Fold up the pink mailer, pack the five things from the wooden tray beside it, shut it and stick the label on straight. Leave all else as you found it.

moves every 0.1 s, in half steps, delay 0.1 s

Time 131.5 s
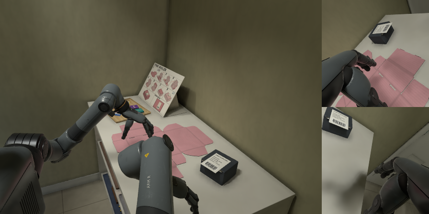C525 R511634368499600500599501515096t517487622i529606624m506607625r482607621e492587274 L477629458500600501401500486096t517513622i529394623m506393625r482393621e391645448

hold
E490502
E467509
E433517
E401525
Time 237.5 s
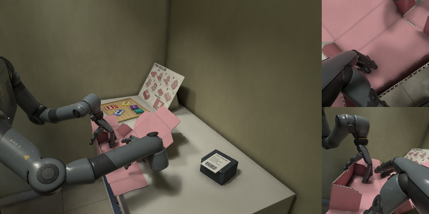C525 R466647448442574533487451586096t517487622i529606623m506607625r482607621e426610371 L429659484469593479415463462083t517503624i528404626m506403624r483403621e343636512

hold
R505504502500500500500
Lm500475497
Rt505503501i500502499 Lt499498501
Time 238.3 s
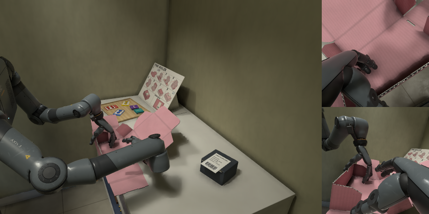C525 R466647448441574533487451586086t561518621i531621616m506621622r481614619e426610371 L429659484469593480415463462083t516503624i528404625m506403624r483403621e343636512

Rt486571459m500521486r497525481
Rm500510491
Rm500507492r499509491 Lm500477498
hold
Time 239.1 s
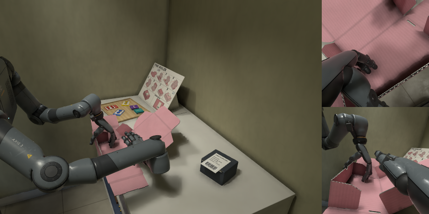C525 R467652451441574533487451586028t559603574i533643597m506652601r478644597e427610377 L429659485469593480415463462083t517504624i528404625m506404624r483403621e343636512

R508548517502498496500
R490536502502498490500
R476526489506500481500e472522446 Lt500496500
R468520483512500473500
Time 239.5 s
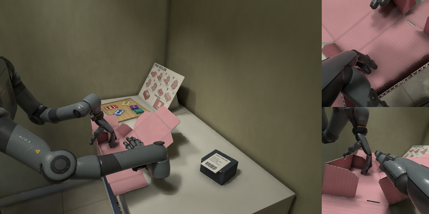C525 R466660453445576534483450585028t559603574i533643597m506652601r478644597e425613377 L430659485469593480415463462083t517504624i528404625m506404624r483403621e343636512

R464524482513500475500
R465528484510500483500
R469532486505500489500 Lt500498501m500478499
R477538488502500495500
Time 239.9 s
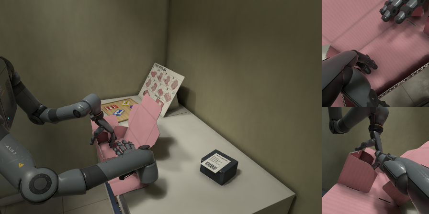C525 R458664449459581542474446580028t559603574i533643597m506652601r478645596e416618365 L429659485469593480415463462081t517502623i528404625m506404624r483403621e343636512

R486536492501500498500
R496526498 Lm500479498
R504520502r500498502
Rr500498503 Lt500499500
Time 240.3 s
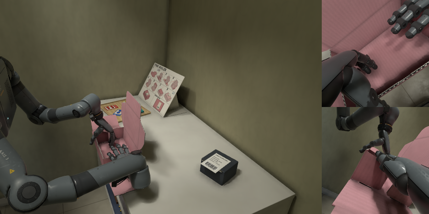C525 R455667447463582544471445579028t557604574i533643597m506652601r478645596e414619363 L429658484469593480415463462082t517502624i528404625m506403624r483403621e343636512

hold
R504518502495500506500r500498503
R502516501493500510500
R503514499r500497503 Lt500499500
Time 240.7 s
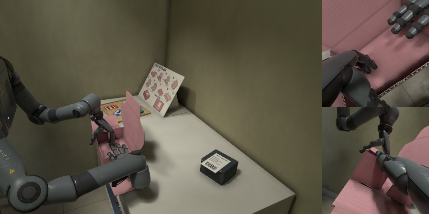C525 R455667447463582544471445579028t557604574i533643597m506652601r478645596e414619363 L429658484469593480415463462082t517502624i528404625m506403624r483403621e343636512

R502512501493500510500
R502512501493500510500t502499500
R504512502r500499501
R505512502
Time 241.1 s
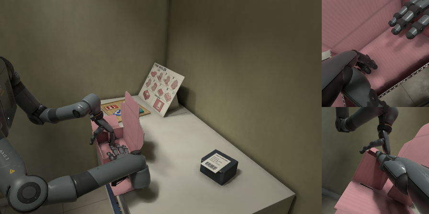C525 R454667447460582542473446580028t558603574i533643597m506652601r478644598e414619362 L429658485469593480415463462082t517503624i528404625m506403624r483403621e343636512

Rt500500501
hold
R505512502496500509500 Lt499499500
R504510502495502511500
R502510501492502512500t500500499
